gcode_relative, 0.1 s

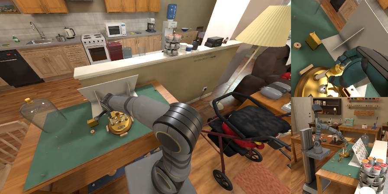R 445 205 163, -2 -1 -100, 96 29 -2, 28, tips 13 19 104, 20 59 105, 5 59 105. Base. Camera 16 129 659, 68 -27 -68, -37 -93 0

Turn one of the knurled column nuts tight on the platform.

G91 G1 X0.0 Y0.0 Z0.0 A0.1 B-0.1 C8.5 S27.7
